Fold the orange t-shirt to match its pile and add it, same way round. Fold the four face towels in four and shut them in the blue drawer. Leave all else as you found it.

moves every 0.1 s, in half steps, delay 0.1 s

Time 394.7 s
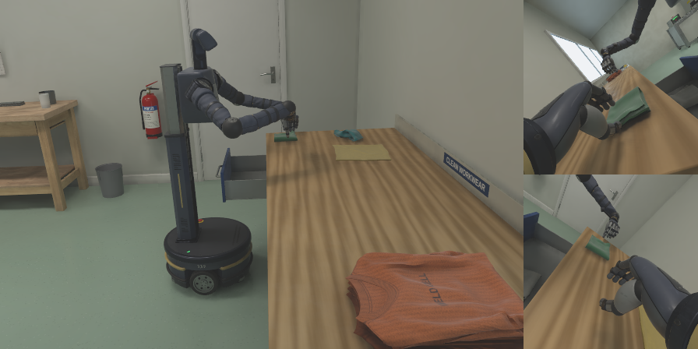C520 R529645797502596527511473596044t515518625i521576625m504576626r488577622l472579609e464616713 L528661898503577436498564577033t515477624i521429625m504429625r487428622l473426609e454625954

R502516596496494501500 L500452535526490505500
R502516596498492499500t500499500i500501500m500501500r500501500l500501500 L502454533526488505500e482444530
R501516594498492499500 L503456530526486505500e483442528
R501518594496494499500 L502456529526484503500e482448524
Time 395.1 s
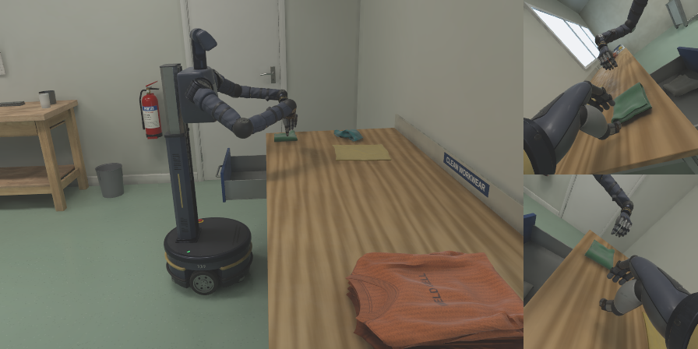C520 R529648818500597525506475597044t514517625i521577625m504577626r488577622l472579609e475620725 L529651907505589454489546588033t515477624i521429625m504429625r487428622l473426609e451614961

R501520594496496499500 L503460522524484503500e484462517
R499520594 L502466520522486504500
R499522594498498499500 L502474514515492502500
R499524592496496499500 L502484508511494501500
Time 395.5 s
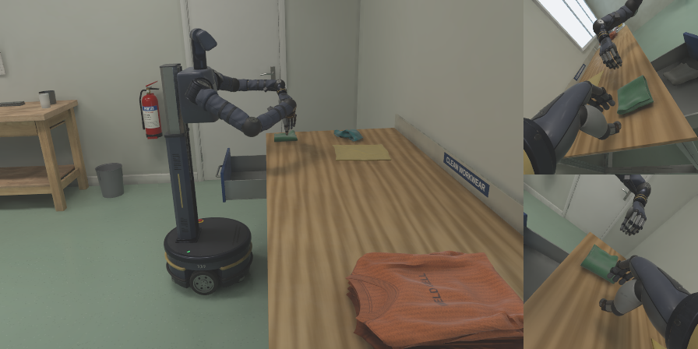C520 R529653839500598522503478598045t514517625i521577625m504577626r488578622l472579609e484622740 L529643913506595471478530593033t515477624i521429625m504429625r487428622l473426609e448605965

R498524584e527502569
R499522573498498499500 L500498500
R499516552
R500512534
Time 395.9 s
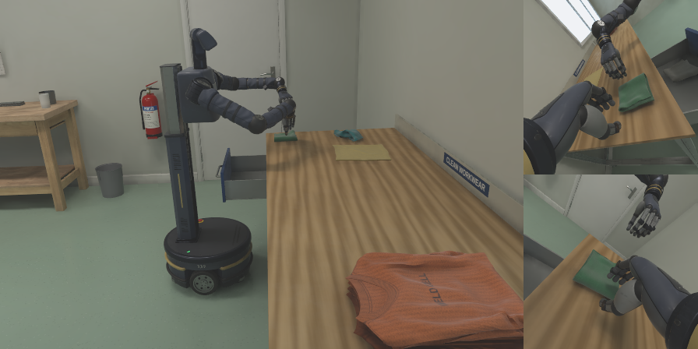C520 R529658856499598519500481598045t514517625i521577625m504577626r488578622l472579609e490623755 L529642913507596474476527593033t515477624i521429625m504429625r487428622l473426609e447603965

R500506515500500500500
hold
hold
R498504501
R499512504
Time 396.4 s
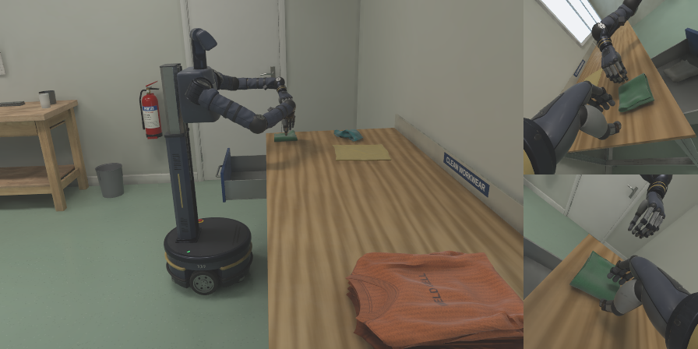C520 R529659859499598519500481598045t514517625i521577625m504577626r488578622l472579609e491624759 L529642913507596474476527593033t515477624i521429625m504429625r487428622l473426609e447603965

R498524509
R499532511
R498536513
R498534513
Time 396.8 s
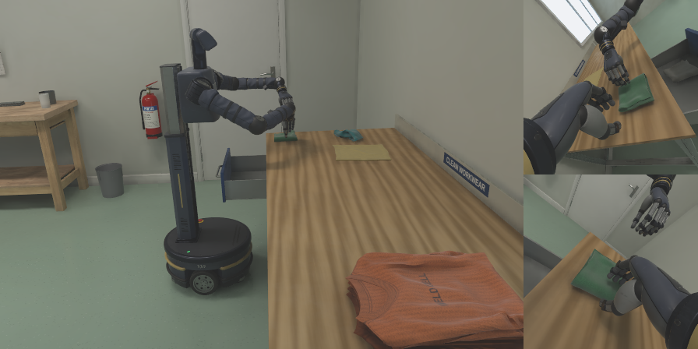C520 R528664861499598519500481598045t514517625i521577625m504577626r488578622l472579609e490626761 L529642913507596474476527593033t515477624i521429625m504429625r487428622l473426609e447603965

R498528509
R497518505
R499512502
R500510500
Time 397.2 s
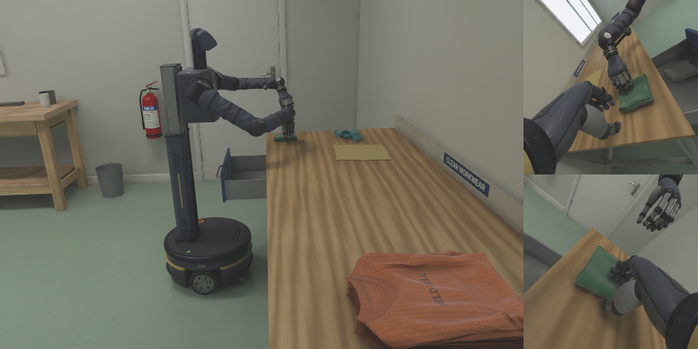C520 R528670863499598519500481598045t514517625i521577625m504577626r488578622l472579609e489629763 L529642913507596474476527593033t515477624i521429625m504429625r487428622l473426609e447603965

R500508500
R500506500t501502500m500499500r500497500l500497500
R501506502t501506500i500497500m500498500r500494500l500494500
R499506504t501511498i500495499m500497499
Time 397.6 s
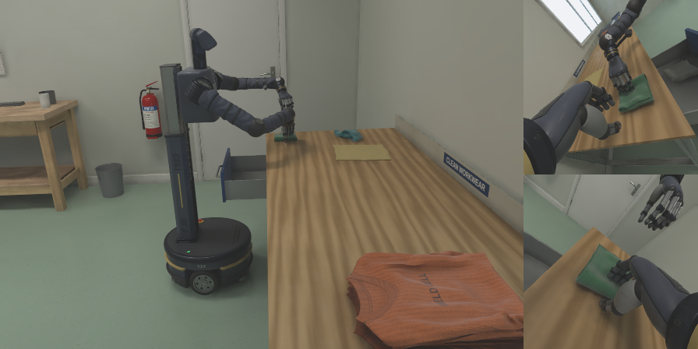C520 R528671863500598519500481598045t515517625i521577625m504577625r488576622l472578609e488629764 L529642913507596474476527593033t515477624i521429625m504429625r487428622l473426609e447603965

R499506504t501516497i500492499m500496499r500496500
R501506504t501519495i500489498m500494499r500496500l500497500
R501504502l500497500
R501504502t501510498i500491499m500495500r500496500l500496500
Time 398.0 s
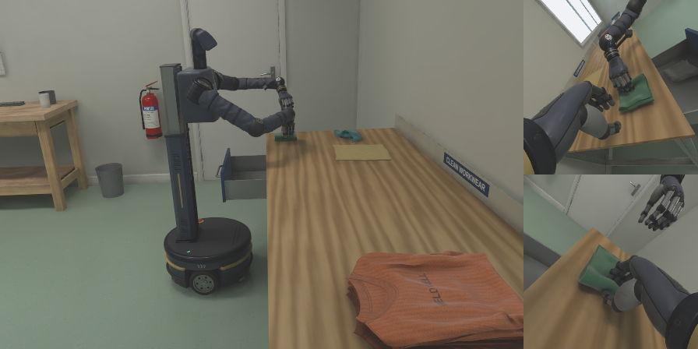C520 R528671864500598520500480598020t516535621i521569624m504571624r487571622l472572609e489629765 L529642913507596474476527593033t515477624i521429625m504429625r487428622l473426609e447603965

R501504502i500493499m500495500r500496500l500496500
R501506502t500505499i500493499r500496500l500496500
R501506502t500505499i500493499m500495500r500495500l500496500
R499506502l500497500
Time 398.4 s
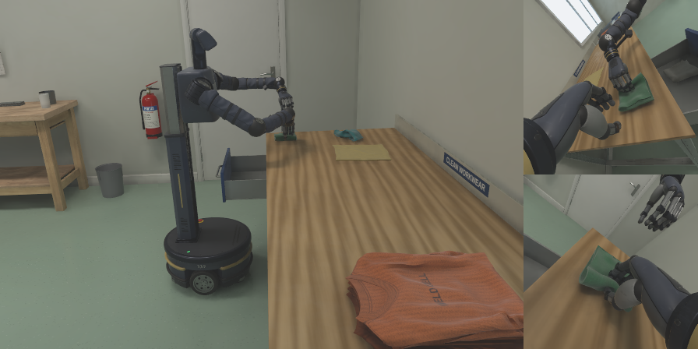C520 R528671865500598520500480598012t516539621i521565624m504567624r487567622l472568609e489629765 L529642913507596474476527593033t515477624i521429625m504429625r487428622l473426609e447603965

R499508504t500507498i500493498m500495499r500496500l500497500
R501508504i499492498r500497500l500497500
R501508504t500508498m500496499r500497500
R499508504
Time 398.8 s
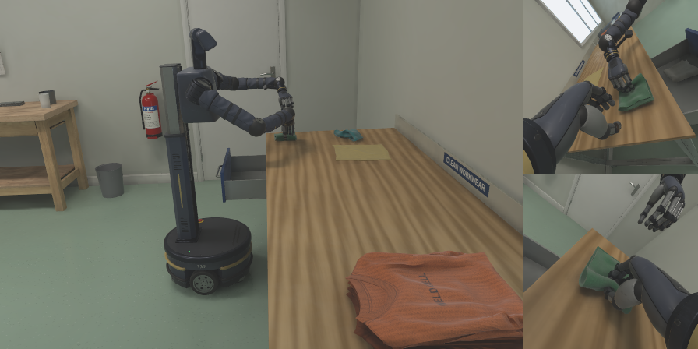C520 R528671866500598520500480598009t516540621i521563624m504564624r487563622l472564609e489629766 L529642913507596474476527593033t515477624i521429625m504429625r487428622l473426609e447603965

Ri500492498m500496499l500499500
R501508504t501508497r500499500
R499508504r500499500l500499500
R499510504i500492498r500499500 L501500502
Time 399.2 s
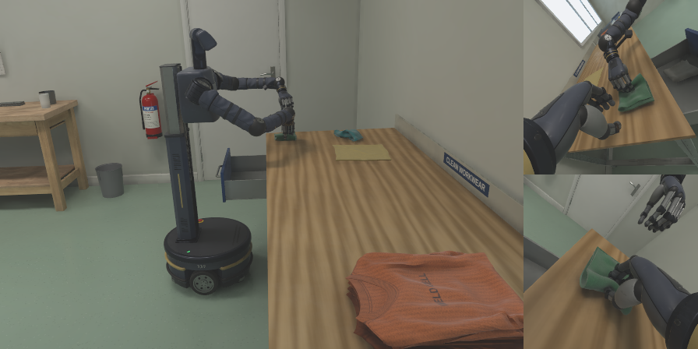C520 R528671867500598520500480598007t516541621i521563624m504563624r487560622l472563609e489629767 L529642913507596474476527593033t515477624i521429625m504429625r487428622l473426609e447603965

R499510504
R499508504l500499500
R499508504t501509498m500497500
Rt501509497
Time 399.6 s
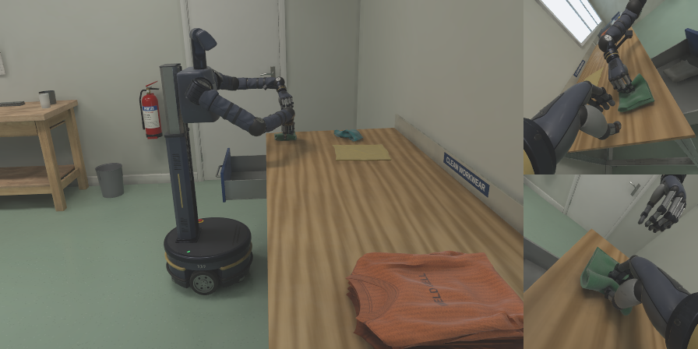C520 R528671868500598519500481598007t516541621i521563625m504563624r488559621l472562609e489629768 L529642913507596474476527593033t515477624i521429625m504429625r487428622l473426609e447603965

R501508502i499491497m500496499
Rt501509497r500499500l500499500
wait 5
R501502504500500500500
R500492508502500501500
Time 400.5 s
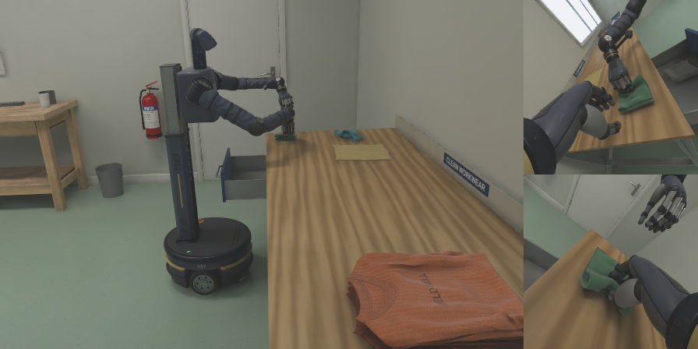C520 R528671868500598519500481598006t516541621i520563625m504562624r488559621l472560609e489629768 L529642913507596474476527593033t515477624i521429625m504429625r487428622l473426609e447603965

R500476513506500500500
R501458516510500499500e508488498
R501446523513500500500t501510496i500490497
R497440526511500501500
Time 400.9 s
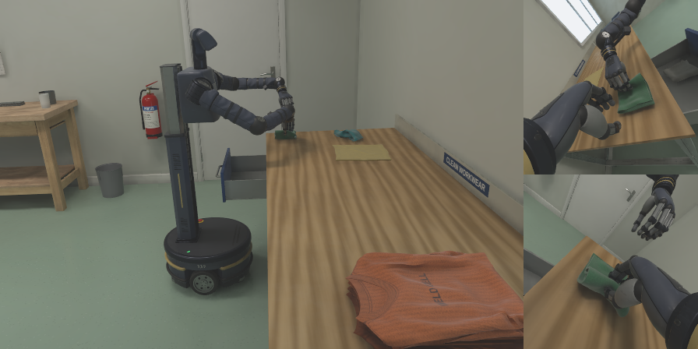C520 R528664871500597525500475597006t516541621i520563625m504562624r488559622l472560609e490628768 L529642913506596474476527593033t515477624i521429625m504429625r487428622l473426609e447603965

R497440526511500501500
R497442524512500498500m501496499
R489442518513500500500
R481442512511500501500r500499500
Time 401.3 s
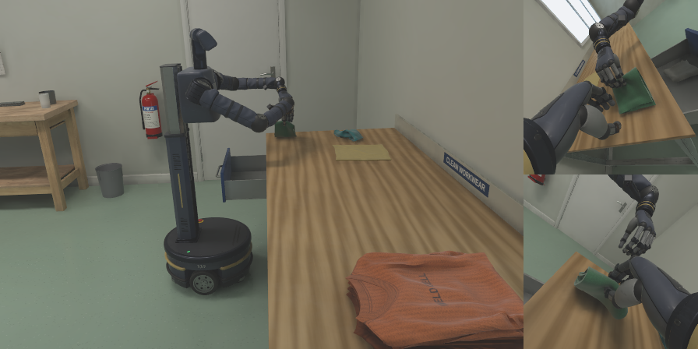C520 R527651877500594533500467594006t516541621i521563625m504562625r488559622l472560609e492625770 L529642913507596474476527593033t515477624i521429625m504429625r487428622l473426609e447603965

R467446508510500499500m500495498l500499500
R454452506508500500500
R447468505508500500500
R445484506506500500500e494504481
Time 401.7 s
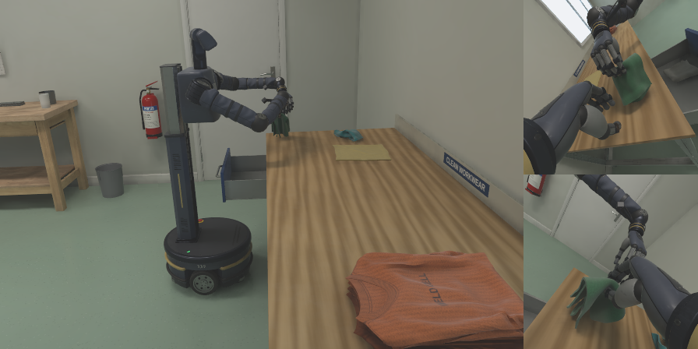C520 R519640879500592539500461592006t516542621i521563625m504562625r487558622l472560609e492624768 L529642913507596474476527593033t515477624i521429625m504429625r487428622l473426609e447603965

R440494503504500501500
R436496503504500501500
R430498504
R432498504502500501500
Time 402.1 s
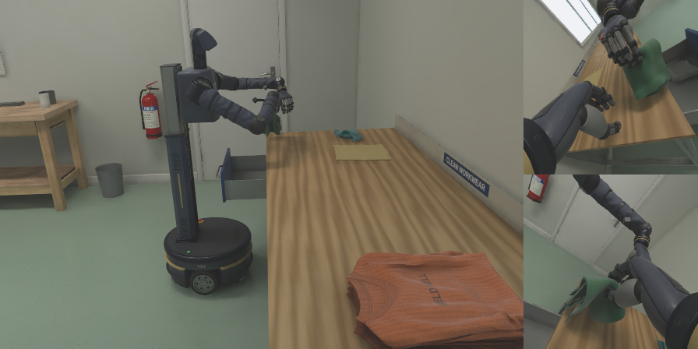C520 R506639880500590543501457590006t516542621i521563625m504562625r487558622l472559609e490626764 L529642913506596474476527593033t515477624i521429625m504429625r487428622l473426609e447603965

R430500504504500501500
R428502505
R428504505502500501500
R430508504504500501500
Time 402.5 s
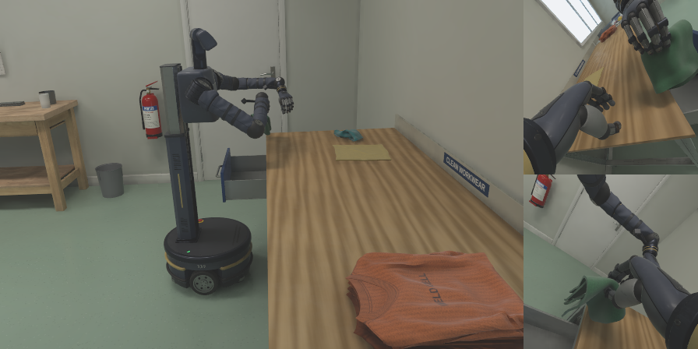C520 R490639881500590544501456590006t516542621i521563625m504562625r487558622l472559609e487631763 L529642913506596474476527593033t515477624i521429625m504429625r487428622l473426609e447603965

R438512502
R448514501502498499500
R463524501
R473540502498500501500
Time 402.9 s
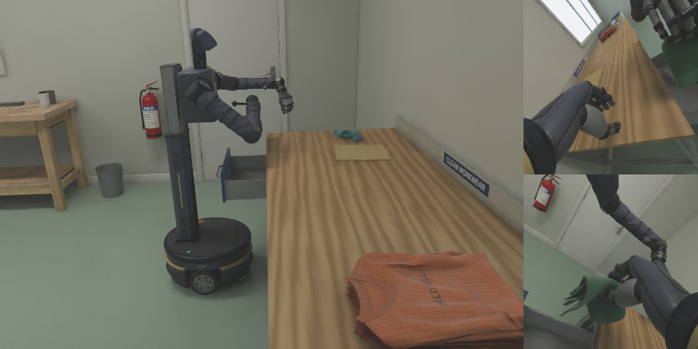C520 R478642882499589546500454589006t516542621i521563625m504562625r487558622l472559609e483637763 L529642913507596474476527593033t515477624i521429625m504429625r487428622l473426609e447603965

R477554501
R481566499498500501500
R485572500498500499500
R489574499498500499500
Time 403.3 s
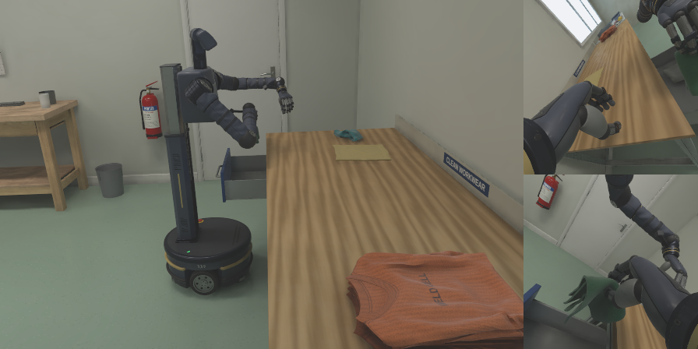C520 R473654882499589545501455589006t516542621i521563625m504562625r487558622l472559609e477643762 L529642913507596474476527593033t515477624i521429625m504429625r487428622l473426609e447603965

R492570500498500501500
R496566499498500501500
R496564499498500499500
R496564499498500499500
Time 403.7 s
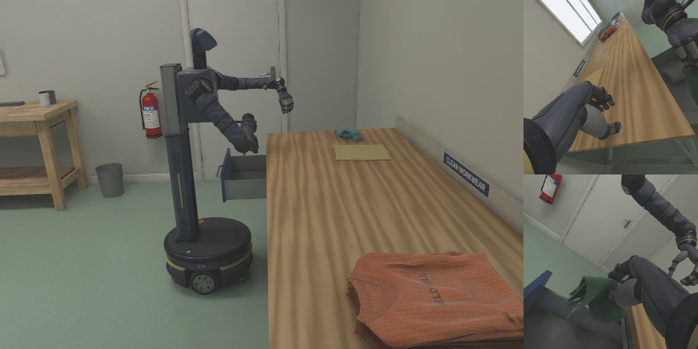C520 R472669882499590543501457590006t516542621i521563625m504562625r487558622l472559609e472648761 L529642913507596474476527593033t515477624i521429625m504429625r487428622l473426609e447603965

R498564501498500501500
R500562500498500501500
R498558499498500501500
R498550499498500499500
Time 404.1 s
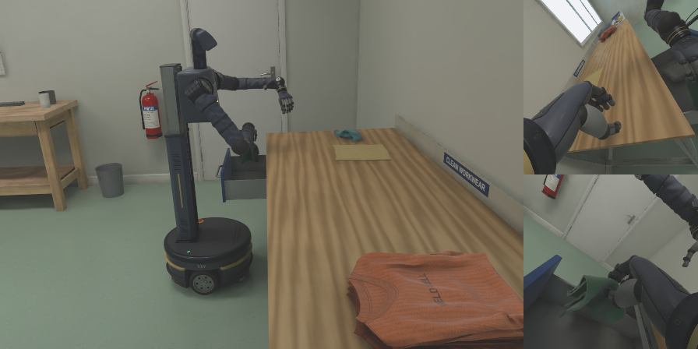C520 R471683882499591542500458591006t516542621i521563625m504562625r487558622l472559609e468650760 L529642913507596474476527593033t515477624i521429625m504429625r487428622l473426609e447603965

R498538501
R500524500
R500512500
hold
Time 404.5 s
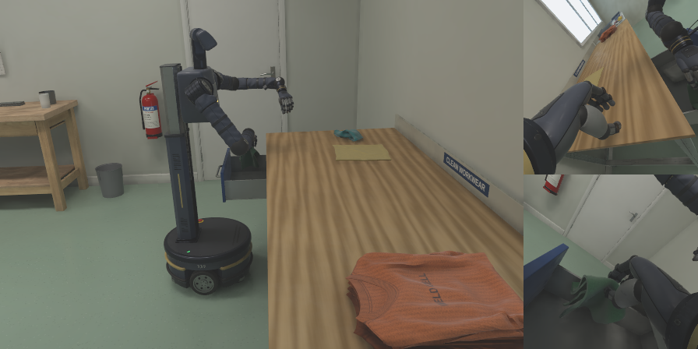C520 R471691882500591541500459591006t516542621i521563625m504562625r487558622l472559609e467651761 L529642913507596474476527593033t515477624i521429625m504429625r487428622l473426609e447603965

hold
hold
hold
hold
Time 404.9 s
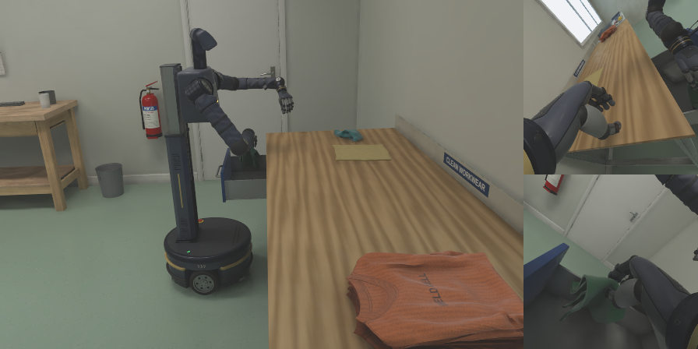C520 R471691882500591541500459591006t516542621i521563625m504562625r487558622l472559609e467652761 L529642913507596474476527593033t515477624i521429625m504429625r487428622l473426609e447603965

hold
hold
hold
hold
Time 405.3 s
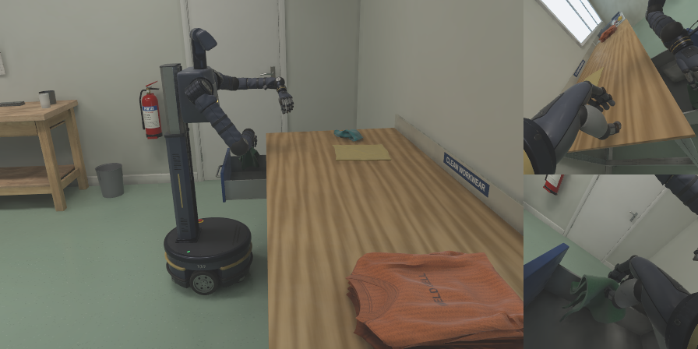C520 R471691882500591541500459591006t516542621i521563625m504562625r487558622l472559609e467652761 L529642913507596474476527593033t515477624i521429625m504429625r487428622l473426609e447603965

hold
hold
hold
hold
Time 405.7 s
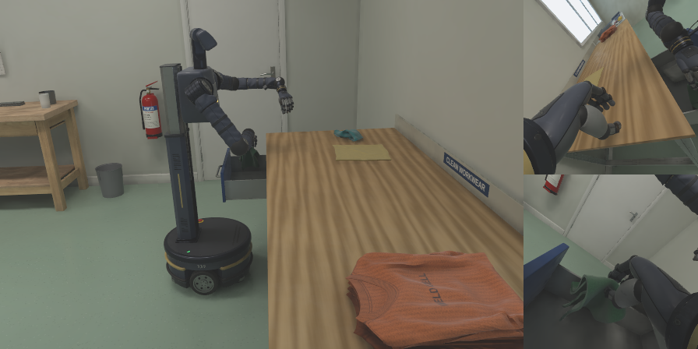C520 R471691882500591541500459591006t516542621i521563625m504562625r487558622l472559609e467652761 L529642913507596474476527593033t515477624i521429625m504429625r487428622l473426609e447603965

hold
R501496496498500501500
R501494489
R499494482496500501500
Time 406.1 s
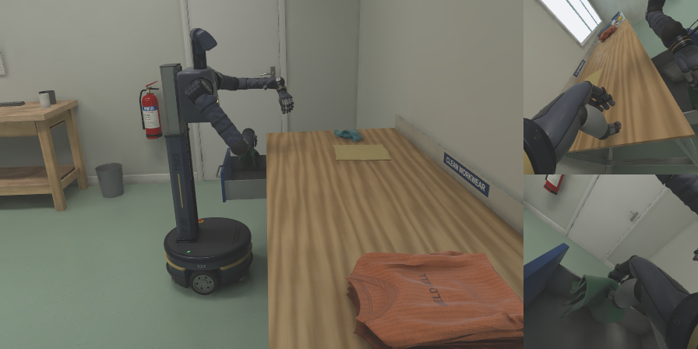C520 R471691881500592540500460592006t516542621i521563625m504562625r487558622l472559609e467651761 L529642913507596474476527593033t515477624i521429625m504429625r487428622l473426609e447603965

R499494475494500502500
R500500473494500500500
R499504475494500500500
R499508482
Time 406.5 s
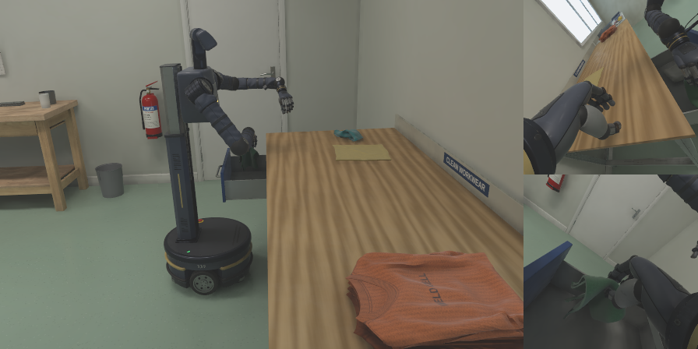C520 R471690876500593536500464593006t516541621i521563625m504562625r487558622l472559609e467650757 L529642913507596474476527593033t515477624i521429625m504429625r487428622l473426609e447603965

R498506488496500501500
R500504494
hold
hold
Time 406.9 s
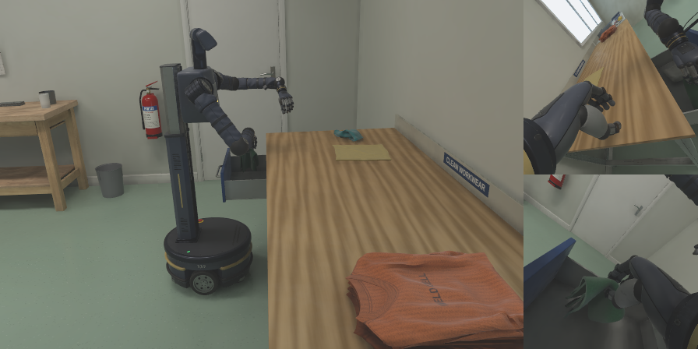C520 R471691874499594534501466594006t516541621i521563625m504562625r487558622l472559609e467650755 L529642913507596474476527593033t515477624i521429625m504429625r487428622l473426609e447603965

Ri500490497
hold
hold
hold
